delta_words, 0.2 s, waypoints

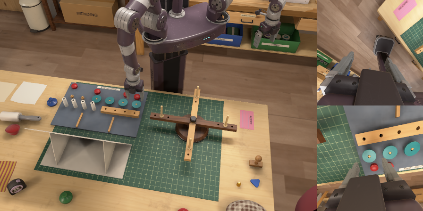R -136 1223 1035, 0 100 1, -98 0 18, 68. L 551 998 1222, 0 100 0, -91 0 -42, 94. Base. Camera 1311, -1 78 62, 100 1 0

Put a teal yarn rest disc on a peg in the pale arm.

R down 5 near 1 L right 0 B500500500
